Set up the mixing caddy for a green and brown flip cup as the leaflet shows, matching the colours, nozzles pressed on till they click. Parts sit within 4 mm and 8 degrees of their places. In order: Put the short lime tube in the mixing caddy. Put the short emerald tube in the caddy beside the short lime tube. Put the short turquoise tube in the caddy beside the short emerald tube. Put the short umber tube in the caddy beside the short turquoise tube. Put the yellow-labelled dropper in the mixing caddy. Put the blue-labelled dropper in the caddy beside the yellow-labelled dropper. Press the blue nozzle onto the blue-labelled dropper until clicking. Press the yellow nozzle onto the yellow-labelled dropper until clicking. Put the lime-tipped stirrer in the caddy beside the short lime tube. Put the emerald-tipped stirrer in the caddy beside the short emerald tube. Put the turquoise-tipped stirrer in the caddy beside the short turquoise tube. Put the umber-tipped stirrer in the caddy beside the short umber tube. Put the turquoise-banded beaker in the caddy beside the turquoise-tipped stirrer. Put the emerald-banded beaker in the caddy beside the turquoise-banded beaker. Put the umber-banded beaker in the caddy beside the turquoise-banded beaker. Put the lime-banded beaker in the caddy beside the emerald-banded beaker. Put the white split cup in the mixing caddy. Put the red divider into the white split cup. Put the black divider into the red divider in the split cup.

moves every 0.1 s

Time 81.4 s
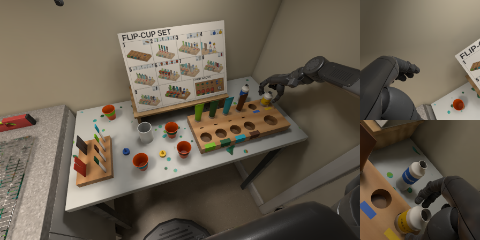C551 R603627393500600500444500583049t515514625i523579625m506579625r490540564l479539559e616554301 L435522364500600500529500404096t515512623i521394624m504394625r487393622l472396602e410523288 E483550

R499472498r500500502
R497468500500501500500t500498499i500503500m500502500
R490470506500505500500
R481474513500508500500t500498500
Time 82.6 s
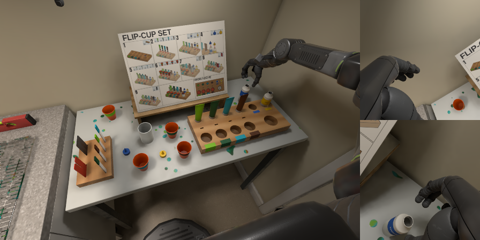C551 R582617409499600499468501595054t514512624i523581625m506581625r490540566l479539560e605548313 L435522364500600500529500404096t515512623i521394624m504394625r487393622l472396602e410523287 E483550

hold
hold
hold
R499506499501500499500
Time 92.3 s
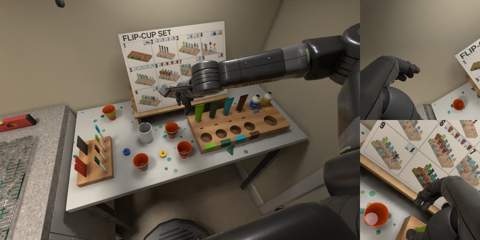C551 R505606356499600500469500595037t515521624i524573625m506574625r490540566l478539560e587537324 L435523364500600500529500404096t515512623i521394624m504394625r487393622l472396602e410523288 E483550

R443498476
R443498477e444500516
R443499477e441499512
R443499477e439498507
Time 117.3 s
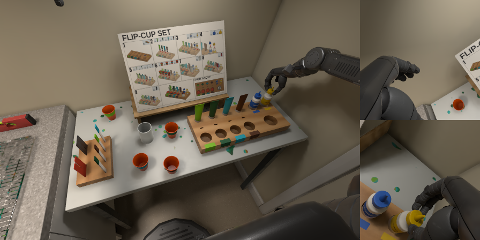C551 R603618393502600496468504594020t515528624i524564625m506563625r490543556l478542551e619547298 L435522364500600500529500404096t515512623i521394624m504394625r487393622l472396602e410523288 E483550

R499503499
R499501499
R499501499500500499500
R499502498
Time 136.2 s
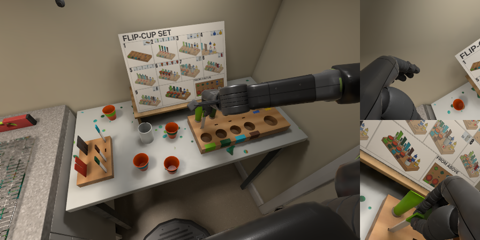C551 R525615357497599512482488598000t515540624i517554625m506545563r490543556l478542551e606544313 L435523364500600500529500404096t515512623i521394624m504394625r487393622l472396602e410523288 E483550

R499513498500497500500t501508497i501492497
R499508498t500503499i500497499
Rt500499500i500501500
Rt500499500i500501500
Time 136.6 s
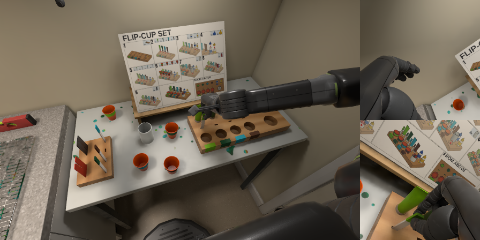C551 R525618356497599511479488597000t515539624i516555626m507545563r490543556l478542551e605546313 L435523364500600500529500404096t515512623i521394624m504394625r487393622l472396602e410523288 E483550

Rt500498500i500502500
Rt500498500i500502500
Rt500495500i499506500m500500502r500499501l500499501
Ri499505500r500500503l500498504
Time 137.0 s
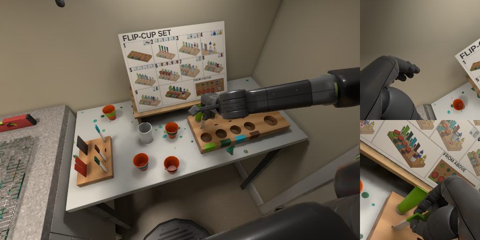C551 R525618356497599511479488597000t515536624i516558626m507545563r490543556l478541551e605546313 L435523364500600500529500404096t515512623i521394624m504394625r487393622l472396602e410523288 E483550

Rm500499507r500499504l500499503
Rm500499504r500499503l501499505
R500497499t500499500m500498505r500497504l501499504
R500489499500502500500m500498504r500498504l501499504
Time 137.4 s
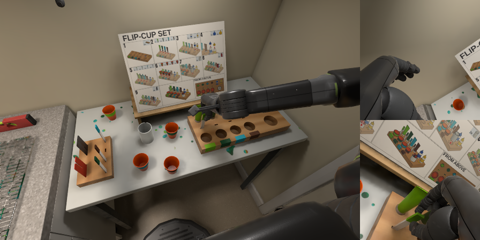C551 R525618356497599511479488597004t515533624i515561626m507543569r490541561l478539557e606546313 L435523364500600500529500404096t515512623i521394624m504394625r487393622l472396602e410523288 E483550

R499478499500503500500e501489500
R498465498500497500500m500500502r500500502e506483493
R496457497500490500500t501498500i500502500r500500502e509481489
R484461491500484500500m500501501e506484493
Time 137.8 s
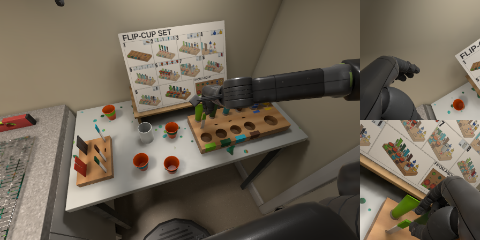C551 R525607356497599511476489596004t515532624i515562626m507542572r490540565l479539559e608540310 L435522364500600500529500404096t515512623i521394624m504394625r487393622l472396602e410523288 E483550

R470470484500480500500t500498500e494486503
R457485479499479499500m499501501e481489515
R452494477499479499500m499501501e476490519
R449498475499478500500m500501501e470493521
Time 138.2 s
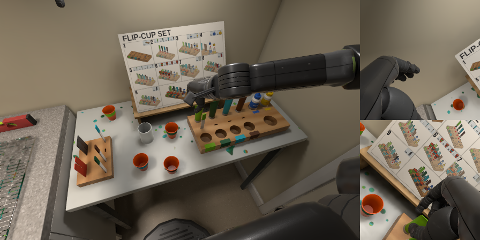C551 R511600350495599509451490586007t515530624i516563626m506543574r490540565l479539559e602536315 L435523364500600500529500404096t515512623i521394624m504394625r487393622l472396602e410523288 E483550

R451499474499479500500e469495520
R451498474499479500500e466495520
R452499474499479500500e463495519
R451498475500479500500e462494518
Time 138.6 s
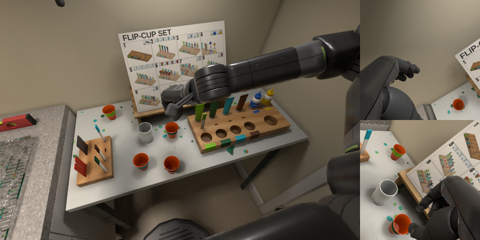C551 R492600340493600506428491569008t515530624i516563626m506544574r490540565l479539559e590534322 L436522364500600500529500404096t515512623i521394624m504394625r487393622l472396602e410523288 E483550

R450498475500479501500e460494516
R450500475500479500500e457493514
R451499475499479500500e457494512
R451498475499479500500e455494510
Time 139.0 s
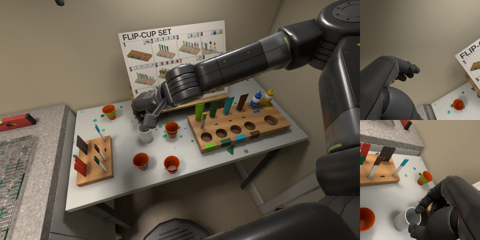C551 R472599330492600503411492545008t515530624i516563626m506544574r490540565l479539559e573530328 L436522364500600500529500404096t515512623i521394624m504394625r487393622l472396602e411523288 E483550

R451498475500479500500e453493507
R451500475500479500500e452495505
R451499475500479500500e450496502
R451499475500479500500e451499500
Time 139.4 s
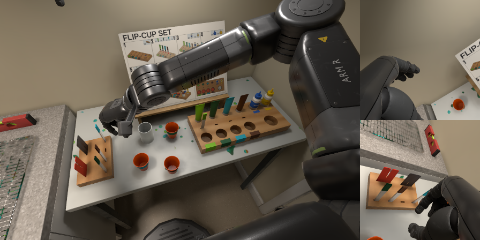C551 R453599321493600501402493519008t515530624i516563626m506544574r490540565l479539559e554528330 L436522364500600500529500404096t515512623i521394624m504394625r487393622l472396602e411523288 E483550

R452500475500479500500e451504498
R456509477500480500500
R463519481500481500500
R478525488500484500500
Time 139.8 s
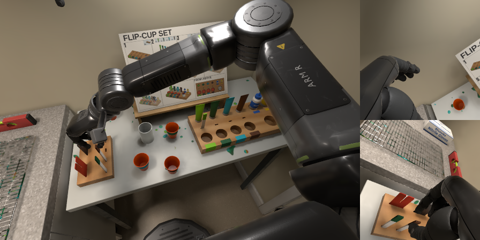C551 R436603312494600498401494492008t515530624i516563626m506544574r490540565l479539559e537533330 L436523364500600500529500404096t515512623i521394624m504394625r487393622l472396602e411523288 E483550

R490523494500488501500
R499513498500494501500
hold
hold
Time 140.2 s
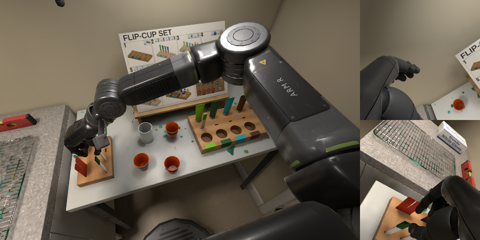C551 R433609311494600497402493481008t515530624i516563626m506544574r490540565l479539559e533541330 L436523364500600500529500404096t515512623i521394624m504394625r487393622l472396602e411523288 E483550

R501499500
hold
hold
R501505499
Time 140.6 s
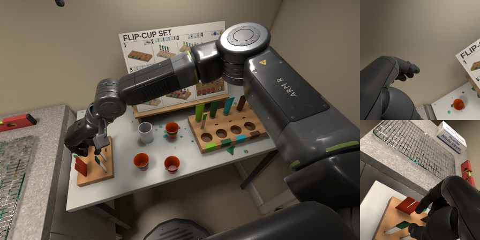C551 R433609311494600497402493481008t515530624i516563626m506544574r490540565l479539559e533541330 L436522364500600500529500404096t515512623i521394624m504394625r487393622l472396602e411523288 E483550

R502512500501500500500
R502518499e497508500
R501520499e495507499
R501518499e495508499
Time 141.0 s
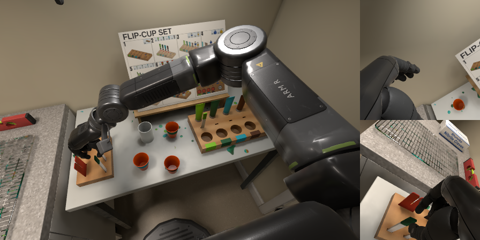C551 R433615311494600498402494481008t515530624i516563626m506544574r490540565l479539559e532543330 L436522364500600500529500404096t515512623i521394624m504394625r487393622l472396602e411522288 E483550

R501513499e499509500
R501509499e499508500
hold
hold
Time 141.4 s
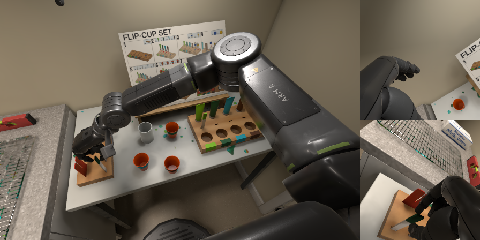C551 R433620311494600498402494481008t515530624i516563626m506544574r490540565l479539559e532546330 L436522364500600500529500404096t515512623i521394624m504394625r487393622l472396602e411523288 E483550

Rt500502500i500497500
Rt500504500i500494500
Rt500504500
Rt500504500i501494500
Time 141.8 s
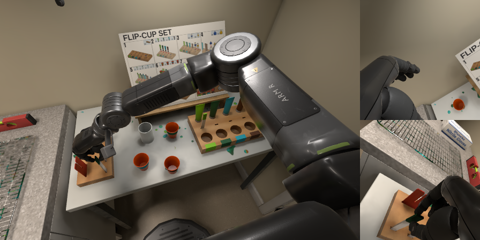C551 R433620311494600498402494481002t515534624i516558626m506544574r490540565l479539559e532546330 L436522364500600500529500404096t515512623i521394624m504394625r487393622l472396602e411523288 E483550

Rt500504500i501494500
Rt500504500i501494499
Rt500504500
Rt500500499
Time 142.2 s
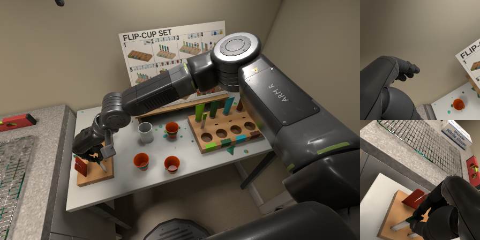C551 R433620311494600498402494481000t515537625i517553626m506544574r490540565l479539559e532546330 L436522364500600500529500404096t515512623i521394624m504394625r487393622l472396602e411523288 E483550

Rt500504498i500494498m500500499
Rt501508497i502490497m500500497r500501498l500501498
Rt501511497i502489496r500500497l501500497
Rm500500497r500500497l501501497
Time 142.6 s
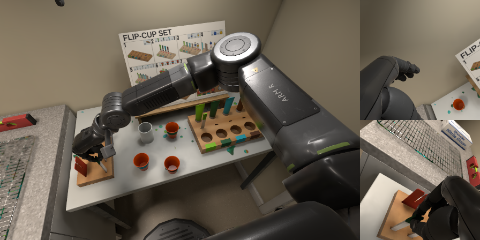C551 R433620311494600498402494481000t515537624i517551625m506544572r490540564l479539558e532546330 L436522364500600500529500404096t515512623i521394624m504394625r487393622l472396602e411523288 E483550

R501498499m500500497r500500497l501501497
R501490499t501511496m500500497r500500497
R501481499500501500500m500500497r500500497l500500498
R501471499500503500500
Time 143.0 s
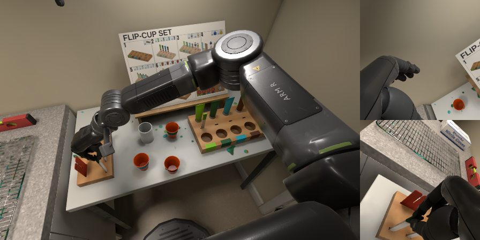C551 R433616311494600498402493481000t515538624i517552625m507544568r490540560l479540554e532544330 L436522364500600500529500404096t515512623i521394624m504394625r487393622l472396602e411523288 E483550

R502466499500506500500m500500497r500501497l500500498
R507457501500511500500e509461497
R516453503500516500500m500500497l500501498e518454496
R534464507500519500500
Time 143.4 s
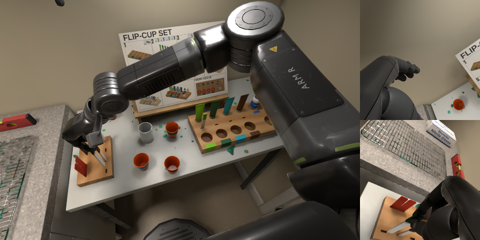C551 R436601312493600499400493495000t515538624i517552625m507544565r490541557l478541552e536530329 L436522364500600500529500404096t515512623i521394624m504394625r487393622l472396602e411523288 E483550

R550481510500520500500m500501498r500501499l500501499
R560494513500520500500
R562498513500521500500
R562500514500520499500t502510497r499502499e556500497
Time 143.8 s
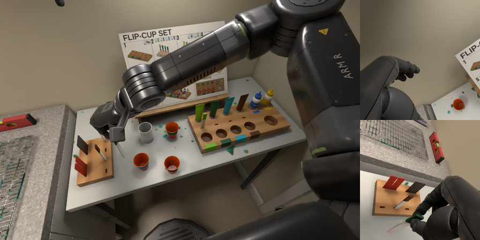C551 R456596317493600501403493522000t515538624i517552625m507545563r490542556l478541551e556524329 L436522364500600500529500404096t515512623i521394624m504394625r487393622l472396602e411523288 E483550

R561500515500520499500e556501493
R560500517500520499500e555502489
R559500518499521499500
R558500521499520499500
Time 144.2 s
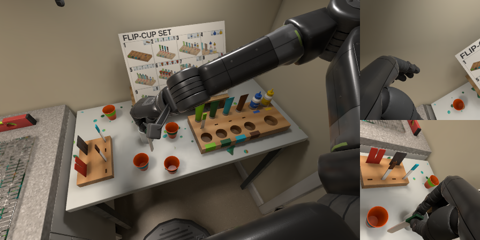C551 R479596323493600503412493547000t515538624i517552625m507545563r490543556l478542551e578525325 L436522364500600500529500404096t515512623i521394624m504394625r487393622l472396602e410523288 E483550

R558500524500520499500
R557500528500520499500e551508475
R555500529500521499500e545509474
R553499532500520499500e540509473
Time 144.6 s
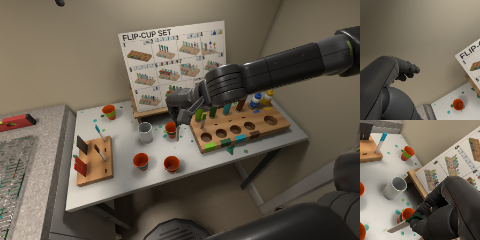C551 R501596334494600504428493569000t515538624i517552625m507545563r490543556l478542551e598529316 L435522364500600500529500404096t515512623i521394624m504394625r487393622l472396602e410523288 E483550

R551499533500520499500e535510474
R550499535500520499500e530510475
R549500535500520499500e526511477
R550500537500520499500e523510478
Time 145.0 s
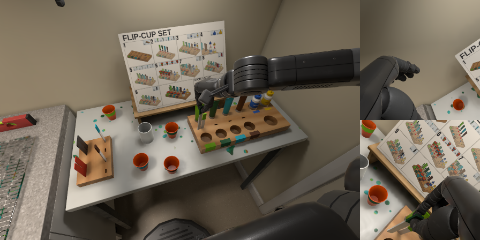C551 R522597348496600505449494586000t515538624i517552625m507545563r490543556l478542551e611533306 L435522364500600500529500404096t515512623i521394624m504394625r487393622l472396602e410523288 E483550

R547501535501520499500e517510483
R543511532501520500500e510510489
R535523525501518499500
R521528515500514499500
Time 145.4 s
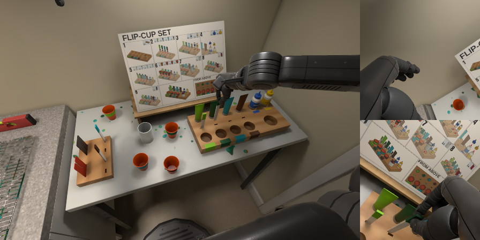C551 R539601361498600506473494596000t515538624i517552625m507545563r490543556l478542551e616537301 L435522364500600500529500404096t515512623i521394624m504394625r487393622l472396602e410523288 E483550

R509524506500510499500
R501513501501506500500
hold
R499499498
